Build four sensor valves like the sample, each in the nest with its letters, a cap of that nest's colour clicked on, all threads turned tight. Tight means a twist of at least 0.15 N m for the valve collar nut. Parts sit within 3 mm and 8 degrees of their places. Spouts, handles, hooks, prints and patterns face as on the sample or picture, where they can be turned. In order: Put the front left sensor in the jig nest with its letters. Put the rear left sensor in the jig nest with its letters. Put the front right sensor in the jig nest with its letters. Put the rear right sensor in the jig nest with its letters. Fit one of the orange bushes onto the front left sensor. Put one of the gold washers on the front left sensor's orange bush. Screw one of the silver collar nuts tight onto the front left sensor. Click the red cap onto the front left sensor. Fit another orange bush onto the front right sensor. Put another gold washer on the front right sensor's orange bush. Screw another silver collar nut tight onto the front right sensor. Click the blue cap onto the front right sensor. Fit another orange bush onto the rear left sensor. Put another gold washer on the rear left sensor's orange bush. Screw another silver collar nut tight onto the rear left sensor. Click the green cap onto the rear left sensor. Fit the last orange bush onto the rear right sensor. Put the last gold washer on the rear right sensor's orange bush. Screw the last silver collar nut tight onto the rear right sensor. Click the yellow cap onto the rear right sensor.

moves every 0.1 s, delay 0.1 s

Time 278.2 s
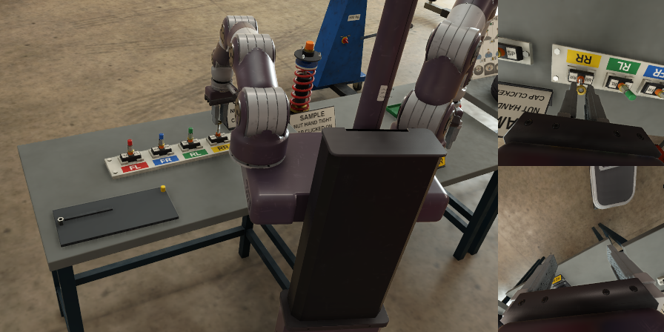C537 R652702551501600500401501489094e637580529 L496734612500600500410500455018e505632559

L499502498
L500503499
L500506499
L500509499
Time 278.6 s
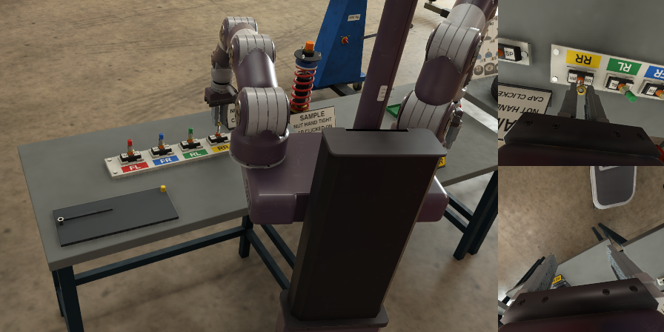C537 R652702551501600501401501489094e637580529 L496735612500600500410500455018e505632559

L499513499
L500515499
L500513499
L500510499
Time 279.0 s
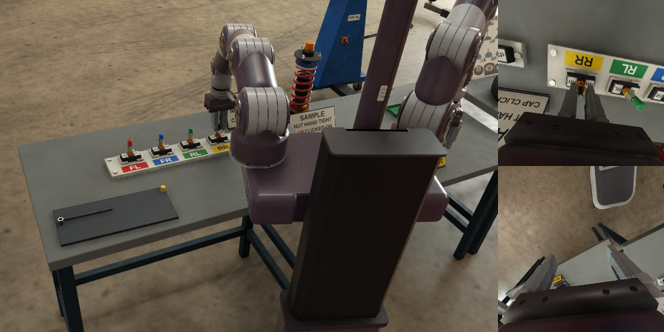C537 R652702551501600501401501489094e637580529 L496740612500600500410500455018e505637559

L500507499
L500503499
L500501498
hold
